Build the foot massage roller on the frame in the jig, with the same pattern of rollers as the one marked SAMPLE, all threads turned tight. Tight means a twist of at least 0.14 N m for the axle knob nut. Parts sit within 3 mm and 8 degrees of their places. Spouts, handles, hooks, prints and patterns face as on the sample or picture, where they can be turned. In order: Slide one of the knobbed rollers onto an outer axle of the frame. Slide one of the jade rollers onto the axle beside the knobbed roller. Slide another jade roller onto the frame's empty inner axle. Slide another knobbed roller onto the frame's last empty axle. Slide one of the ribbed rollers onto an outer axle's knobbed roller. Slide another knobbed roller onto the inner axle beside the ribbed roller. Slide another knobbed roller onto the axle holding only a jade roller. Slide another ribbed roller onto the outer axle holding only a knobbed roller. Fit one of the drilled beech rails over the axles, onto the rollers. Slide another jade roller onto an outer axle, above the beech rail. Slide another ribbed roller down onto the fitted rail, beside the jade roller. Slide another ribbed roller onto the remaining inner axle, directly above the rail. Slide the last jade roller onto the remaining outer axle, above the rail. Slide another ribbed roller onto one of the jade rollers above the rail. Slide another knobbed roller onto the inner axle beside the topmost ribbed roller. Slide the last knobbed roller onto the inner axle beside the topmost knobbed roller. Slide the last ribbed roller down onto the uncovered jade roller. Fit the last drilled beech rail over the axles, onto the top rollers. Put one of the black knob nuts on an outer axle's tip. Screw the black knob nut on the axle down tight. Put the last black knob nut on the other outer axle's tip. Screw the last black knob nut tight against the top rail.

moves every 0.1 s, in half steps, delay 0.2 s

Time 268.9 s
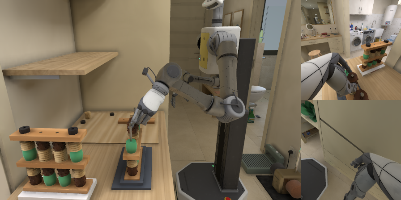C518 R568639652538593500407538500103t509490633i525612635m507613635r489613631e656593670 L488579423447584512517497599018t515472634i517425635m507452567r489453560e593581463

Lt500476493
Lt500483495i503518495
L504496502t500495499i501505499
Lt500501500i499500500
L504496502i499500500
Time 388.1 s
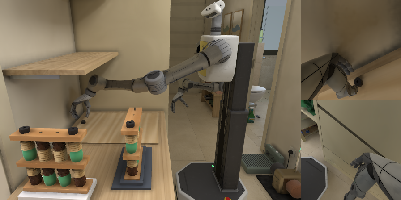C518 R568652652538593500407538500103t509490633i525612635m507613635r489613631e657605670 L402615532500600500599500515041t514478634i525421635m506421635r488420631e513560511

L503540503
L504534502
L504520500
hold
hold
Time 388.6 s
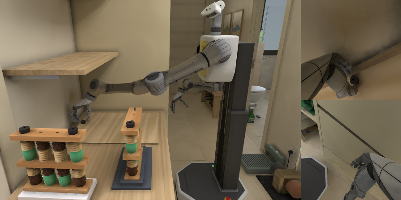C518 R567652653538593500407538500103t509490633i525612635m507613635r489613631e657605670 L402623533500600500599500514041t514478634i525421635m506421635r488420631e513563515

hold
Lt500499500i500501500m500501500r500501500
Lt501496500i500505500m500505500r500505500
Lt501492500i500508500m500508500r500508500
Lt502490501i500510500m500510500r500510500
Lt501491501i500510500m500511500r500510500
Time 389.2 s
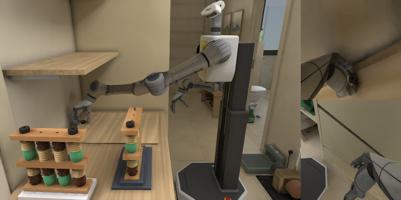C518 R568652653538593500407538500103t509490633i525612635m507613635r489613631e657605670 L402623532500600500599500515032t515474634i525426635m506425635r488425631e513563514

Lt501496500i500506500
Lt500494497i499504498m500500499r500502500
L504500502t501486495i498506497m500500498
Lt501485495
Lt501485496i499510497m500504498r500501500
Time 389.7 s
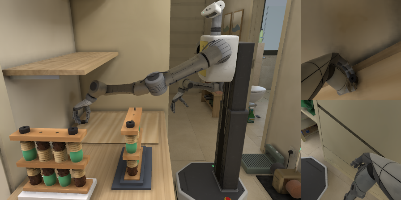C518 R568652653538593500407538500103t509490633i525612635m507613635r489613631e657605670 L402623532500600500599500515023t515469634i525430635m506431635r488434631e513563515

Lt501487497r500502500
Lt501487497
Lt501487497
Lt501487497
Lt501487497
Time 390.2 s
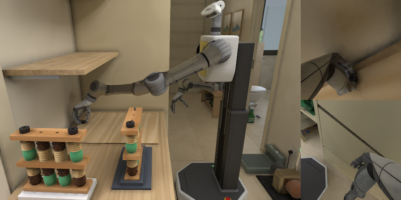C518 R568652653538593500407538500103t509490633i525612635m507613635r489613631e657605670 L402624532500600500599500515022t515468634i526430635m506431635r488436631e513563515

L503492499t501487496
L509470495500498500500t501487496m500504499
L520446490500496500500t501487496e505488452
L548440472500492500500t501486496i498511497m500505499
L578450455500486500500t501483496i498512497
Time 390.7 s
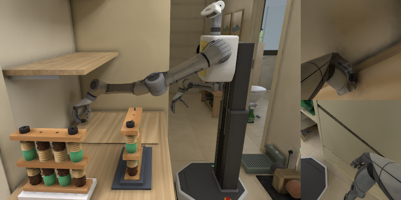C518 R567652653538593500407538500103t509490633i525612635m507613635r489613631e657605670 L403618532500600500599500516022t515468634i526430635m506431635r488436631e514562509

L597466443501482498500t501481494i498513496m500506498
L602478441501480498500t501480494
L603484439501478498500t501481494i498514496
L603484439501476498500t501481494e564514419
L601478439499476497500t501481494e560504426
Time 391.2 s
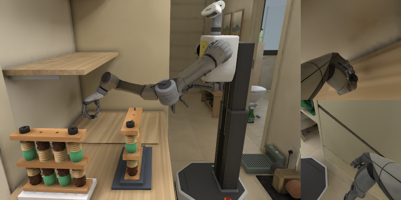C518 R568652652538593500407538500103t509490633i525612635m507613635r489613631e657605670 L426610518499600500595501531021t516468634i526430635m506431635r488436631e529568483

L600474436500474496500t501481494e560500433
L595464433502472496500t501481494e556496440
L588454433501470498500t501481494e552490445
L579444433499470497500t501481494e545482450
L576438431499470497500t501481494e540474452
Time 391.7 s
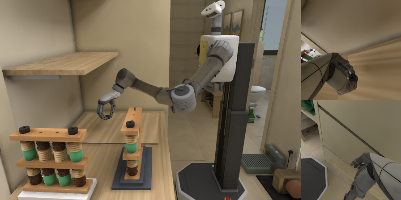C518 R568652652538593500407538500103t509490633i525612635m507613635r489613631e656605670 L452601500498600500584501555021t516468634i526430636m506431635r488436631e545568466

L571434431499470497500t501481494
L569430431499468497500t501481494
L568428430499466497500t501481494e533450456
L568430430499466497500t501481494e539416443
L568428430501466498500t501481494e545386437
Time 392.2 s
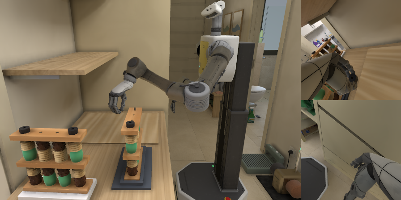C518 R568651652538593500407538500103t509490633i525612635m507613635r489613631e656606670 L468586484499600500568501574021t516468634i526430636m506431635r488436631e556560454

L570428429501466498500t501481494e548370443
L570430429501464498500t501481494e555366453
L569432426499464497500t501481494e564356461
L567448421501464498500t501481494e566372475
L563466417501464498500t501481494e564404485
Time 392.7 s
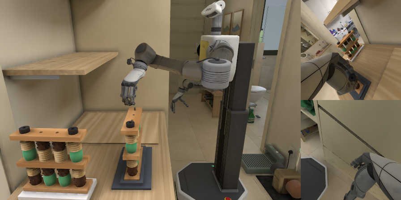C518 R568651652538593500407538500103t509490633i525612635m507613635r489613631e656605670 L485569465499600500542501591021t516468634i526430636m506431635r488436631e570528440

L545492431501468498500t501481494
L525510450500478500500t501481494
L508512473498488499500t501481494
Lt501481494
Lt501481494
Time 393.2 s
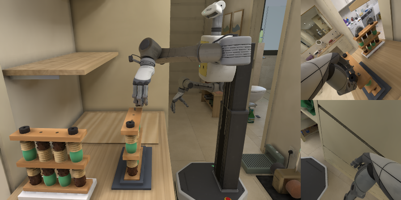C518 R568651652538593500407538500103t509490633i525612635m507613635r489613631e656606670 L494567449500600500520500598021t516468634i526430636m506431635r488436631e581515437

Lt501481494
Lt501481494
L504498502t501481494
Lt501481494
Lt501481494
Lt501481494
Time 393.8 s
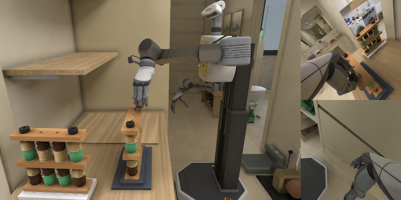C518 R568651652538593500407538500103t509490633i525612635m507613635r489613631e656606670 L494567449500600500520500598021t516468634i526430636m506431635r488436631e581515437

Lt501481494
L502496505t501481494
L501496507t501481494
Lt501481494
Lt501481494
Lt501481494
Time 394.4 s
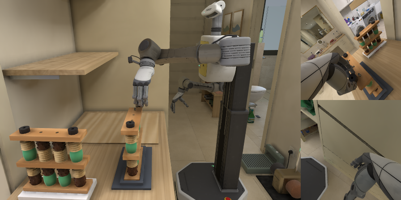C518 R568651652538593500407538500103t509490633i525612635m507613635r489613631e656606670 L494567450500600500520500598021t516468634i526430636m506431635r488436631e580516437

Lt501481494i497514495
L496498500t501481494
L483498499t501481494
L474500499t501481494
L474500499t501481494
L483500499t501481494
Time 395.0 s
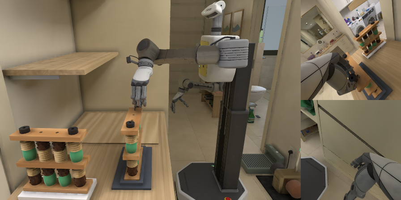C518 R568651652538593500407538500103t509490633i525612635m507613635r489613631e656606670 L491567449500600500520500598021t516468634i525430635m506431635r488436631e577519438

Lt500481494
Lt500481494
L503496503t500481494
Lt500481494
Lt500481494
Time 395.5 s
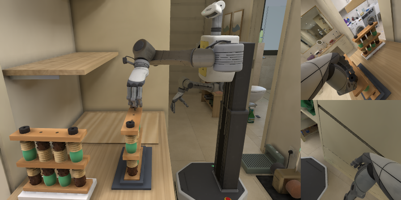C518 R568651652538593500407538500103t509490633i525612635m507613635r489613631e656606670 L488567449500600500520500598021t516468634i525430635m506431635r488436631e575521438

Lt500481494
L504498502t500481494
L504498500t500481494
L503500499t500481494
L502504501t500481494
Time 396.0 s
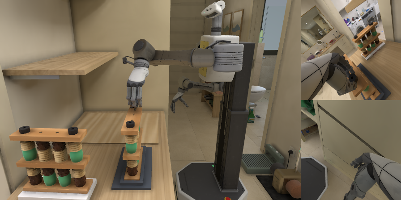C518 R568651652538593500407538500103t509490633i525612635m507613635r489613631e656606670 L488568449500600500520500598021t515468634i525430635m506431635r488436631e575520438

L503510503t500481494
L503510503t500481494
Lt500481494
Lt499485495i499512496m500505498
Lt499482494i499513496
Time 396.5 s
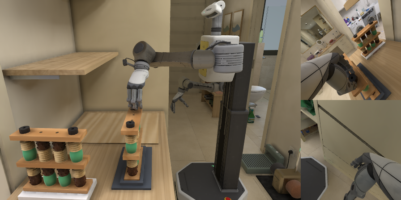C518 R568651652538593500407538500103t509490633i525612635m507613635r489613631e656606670 L488570449500600500520500598021t516468634i525430635m506431635r488436631e575521438

Lt499488496i499510497m500504498
L501498503500504500500t499484495i498512496m500505498
L503498503500516500500t499482495i498513496
L503498503500536500500t499481494m500506498
L504498502502568501500t499488497i498510497m500504499
L504498502502594501500t499486496i498511497
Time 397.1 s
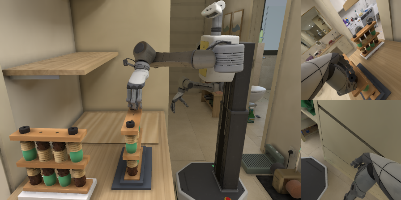C518 R567651652538593500407538500103t509490633i525612635m507613635r489613631e656606670 L488570449500600499527501596021t516468634i526431635m506431635r488436631e579519437

L504498502500606500500t499486496i498510497
L503498503500606500500t499484495i498512496m501505498
L503498503502604501500t499482495i498513496
L504498502502600501500t499481494i498514496m500506498
L504498502502588501500t499482494
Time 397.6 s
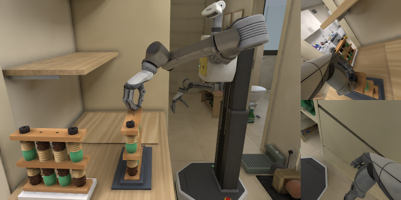C518 R568651652538593500407538500103t509490633i525612635m507613635r489613631e656606670 L488570448501600499590500544021t516468634i525430635m507431635r488436631e595492441

L502498501502576501500t499482495
L502498501502572501500t499482495
L502498501500578500500t499482494
L502498501500584500500t499482494
L501498503501590498500t499481494
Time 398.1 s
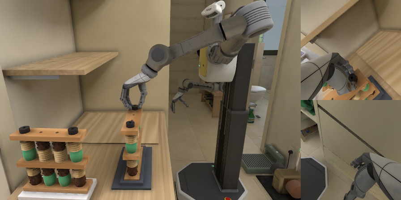C518 R568652652538593500407538500103t509490633i525612635m507613635r489613631e656606670 L488570448500600500596500473021t516468634i525431635m506431635r488436631e594493440

L501498503501598498500t499482494e437596484
L501498503499606497500t499481494
L501498503498610499500t498482494
L503498503499598497500t498481494
L503498503499574497500t498481494
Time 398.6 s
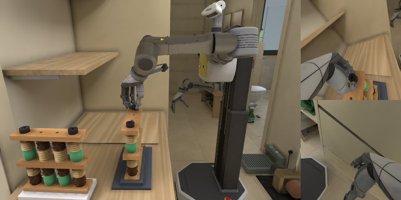C518 R568651652538593500407538500103t509490633i525612635m507613635r489613631e656606670 L488570448499600500543500410021t516468634i525431636m506431635r488436631e578516438

L503498503499546497500t498481494
L504498502t498481494
L504498502496506498500t498481494
Lt498481494
Lt497486496i499510497m501503499
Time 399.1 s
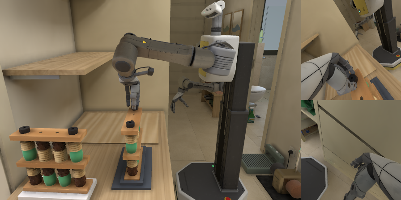C518 R568651652538593500407538500103t509490633i525612635m507613635r489613631e656606670 L488570448499600501498501400021t515469634i525431635m506432635r488436631e567523440

Lt497487496i499509497
Lt497487496
L504498500t497487496
L504500500t497486496
Lt497487497
Lt498485496i498511497m500504499
Lt498482495i498512496m500505498
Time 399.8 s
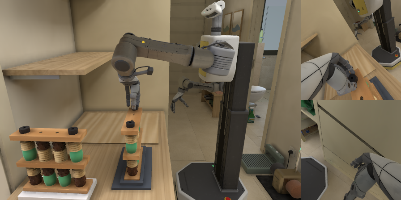C518 R568652652538593500407538500103t509490633i525612635m507613635r489613631e656606670 L488570448500600500497500400021t515469634i526431635m507431635r488436631e567523441

Lt498485496i498510497
L504498502500494500500t499495499i499504499m500502500
L506498501500484500500t500501500i500499500m500499500
L506498501500452500500r500499500
L504498500500420500500t500501500i500499500m500499500r500498500e577446481
L504496502499402502500t500501500m500499500r500498500
L505494503499396502500t500503500i500498500m500498500r500497500
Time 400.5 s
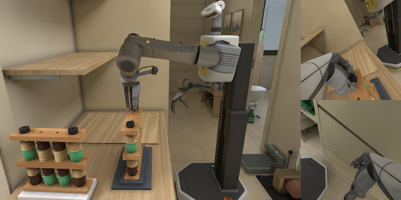C518 R567652652538593500407538500103t509490633i525612635m507613635r489613631e656606670 L488570448501600500528500404025t515470634i526429636m507429636r488435631e576518438

L503496503499396502500i500497500m500497500r500496500
L501496503499398502500i500497500m500498499r500497500
L501496503500406504500
L503496503500418504500r500499500
L502496505501426503500r500496500
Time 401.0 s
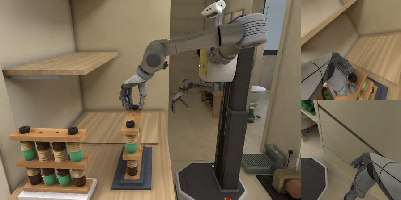C518 R568652652538593500407538500103t509490633i525612635m507613635r489613631e656606670 L488570448502600499592498461031t515473634i526425636m507425635r488431631e594495440

L501496507501426503500i499500500r500494500
L501496507500426504500
L501498507498424504500
L500498504499412502500
L499498502499402502500
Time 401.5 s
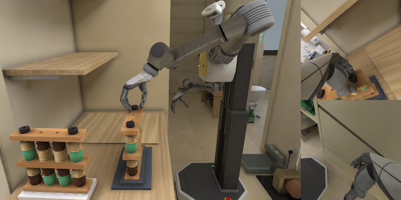C518 R568651652538593500407538500103t509490633i525612635m507613635r489613631e656606670 L489570449501600500596499527032t515473634i525425636m507425635r488425631e596489442

L499498502499398502500e446620473
L499498502500396500500
L500496504498396499500
L502498505499406497500e405598511
Re500498500 L501498507499428497500e424546516
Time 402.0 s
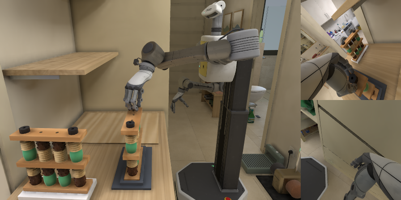C518 R568651652538593500407538500103t509490633i525612635m507613635r489613631e656606670 L488570448499600501539500592032t515473634i525425636m507425635r488424631e582516437

Re499502502 L502498505499454497500e449508514
L505498504499478497500
hold
hold
hold
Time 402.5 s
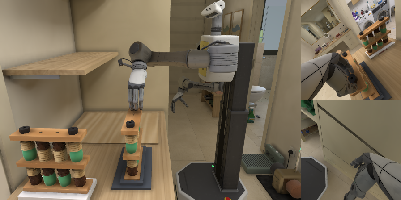C518 R568651652538593500407538500103t509490633i525612635m507613635r489613631e656606670 L488570449500600500503500600032t515473634i525425636m507425635r488424631e571522439

L501498503500506500500t500497500i500503500m500502500r501503500
L503496503500518500500t501494500i500507500m500505500r501506500
L505496504500550500500t501491501i500510500m500509501r500509500
L505498503500582500500t502490500i500506499m500510500r500510500
L506498501500600500500t500497499i500503499m500500499r500504500
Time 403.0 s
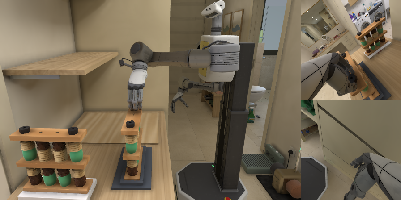C518 R567652652538593500407538500103t509490633i525612635m507613635r489613631e656606670 L488570449500600500519500598023t515469635i525430636m507429636r489431631e575519438

L507498503500604500500t501488495i499506497m499501497r500501500
L505498503502604501500t502480493i498511496m499503497
L504496502502604501500t502480493i498512496m500506498
L504496502501596503500t501481494i498514496m500507498r500501500
L504496500501588503500t501482494
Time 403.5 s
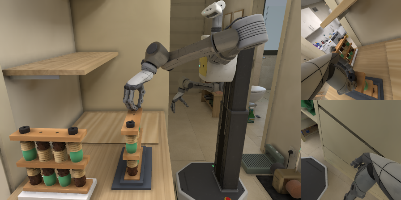C518 R568651652538593500407538500103t509490633i525612635m507613635r489613631e656606670 L488570449502600500588499547021t516467634i525430635m506429635r489435631e594495440

L504496500502582501500t501482494
L503496499502576501500t501482494
L501496498502574501500t501482494
L503496499500578500500t501482494
L502496501500586500500t501482494
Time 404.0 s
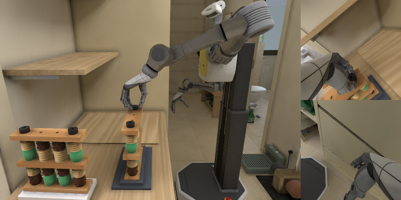C518 R567652652538593500407538500103t509490633i525612635m507613635r489613631e656606670 L489570448501600500597499477021t516467634i525430636m506429635r489436631e596491441

L502496501500592500500t501482494
L502496501503598499500t501482494e438584487
L501494503501602498500t501482494
L501496503501604498500t501482494
L503496503501594498500t501482494
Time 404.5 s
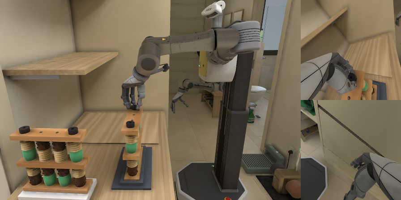C518 R568651652538593500407538500103t509490633i525612635m507613635r489613631e656606670 L488570448499600500550500414021t516467634i525431636m506429635r489436631e583509438

L503494503501572498500t500482494e422546517
L503494503498546499500t500482494
L503494503498522499500t500481494
Lt500481494
Lt500481494
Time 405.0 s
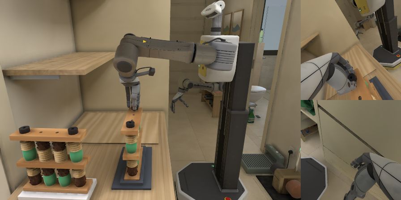C518 R567652652538593500407538500103t509490633i525612635m507613635r489613631e656605670 L488570448500600500498500400021t516467634i525431636m506429635r489436631e568519440

Lt500481494
Lt500481494
Lt500481494
L505492504t500481494
Lt500481494
Lt500481494
Lt500481494
Lt500481494
Lt500484495i499510497m500505498
L502492505500494500500t500494498i500504499m500502499
L502492505500484500500t500501500i500499500m500499500
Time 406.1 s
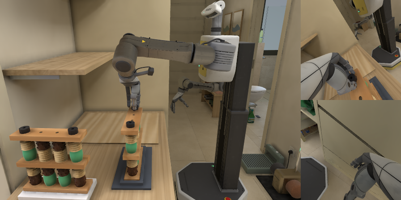C518 R567651652538593500407538500103t509490633i525612635m507613635r489613631e656605670 L488570448500600500498500400021t516468634i525432636m506430635r489436631e568519440

L505492504500454500500r500499500
L505494504499422502500i499499500m500499500r500498500
L505496503499402502500t500499500i500499500m500499500r500498500
L504498502499396502500t500502500i500497500m500497500r500497500
L503500503500396500500t500503500i500496500m500496500r500496500
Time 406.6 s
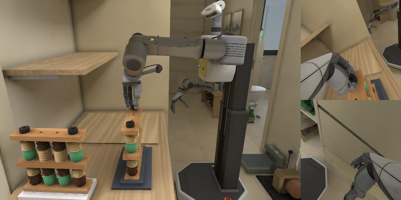C518 R568651652538593500407538500103t509490633i525612635m507613635r489613631e656605670 L488569448500600499545499411025t515471634i525430636m506428635r489434631e581510438

L501500503499398502500
L504500502501408503500i500498500m500499500r500495500
L503498503500418504500m500501500r500494500
L503498503501424503500r500495500
L502498505499426502500
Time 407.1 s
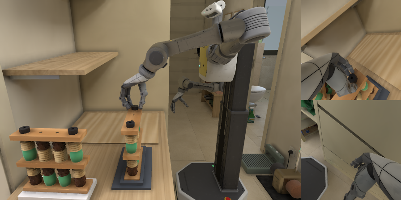C518 R568652652538593500407538500103t509490633i525612635m507613635r489613631e656606670 L489569448501600500597499474032t515473634i525425636m506425635r489427631e595492441

L502498505499426502500
L502500505498420504500
L500500504499408502500
L499498502499400502500
L500498500499398502500e442602478
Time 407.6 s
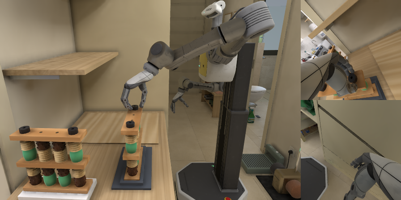C518 R568651652538593500407538500103t509490633i525612635m507613635r489613631e656606670 L489570449501600500590499544032t515473634i525425636m506425635r489425631e595493440

L502500501500396500500
L500498504498396499500
L502500505499408497500e405590511
L502500505499430497500
L505498504499456497500e452524513
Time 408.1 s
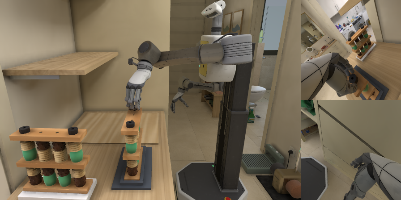C518 R567652652538593500407538500103t509490633i525612635m507613635r489613631e656605670 L488569448499600500523500597032t515473634i525425636m506425635r489425631e577518438

L505498504499478497500
hold
hold
hold
hold
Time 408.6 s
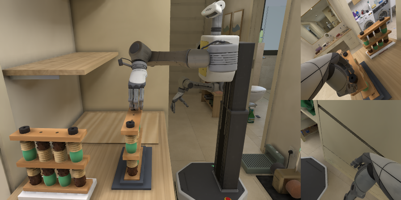C518 R568651652538593500407538500103t509490633i525612635m507613635r489613631e656605670 L488569449499600500502500600032t515473634i525425636m506425635r489425631e571521439

hold
L504500502
hold
hold
hold
L501498503500508500500t501497500i500504500m500503500r500503500
